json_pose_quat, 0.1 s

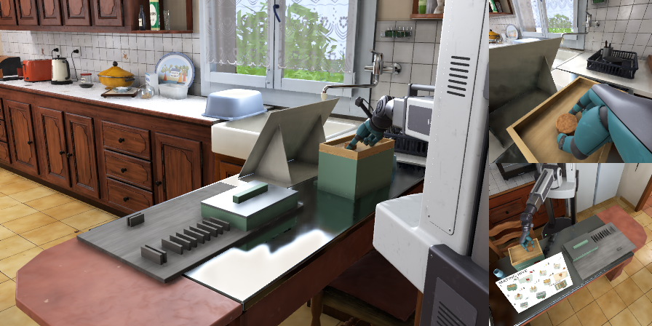R 761 -39 157, 38 48 -79, 78 -62 -1, 14, tips 15 24 122, 14 73 123, 7 32 70, -8 29 64, -17 31 57. Base. Camera -631 635 550, 93 -21 -29, -22 -98 0
{"arm": {"position": [0.761, -0.039, 0.157], "rotation": [0.143, -0.853, -0.409, -0.289], "gripper": 0.014, "thumb": [0.015, 0.024, 0.122], "index": [0.014, 0.073, 0.123], "middle": [0.007, 0.032, 0.070], "ring": [-0.008, 0.029, 0.064], "little": [-0.017, 0.031, 0.057]}, "base": [0.000, 0.000, 0.000]}

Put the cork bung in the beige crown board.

{"arm": {"thumb": [0.015, 0.023, 0.122], "index": [0.014, 0.074, 0.123], "ring": [-0.009, 0.029, 0.064]}}
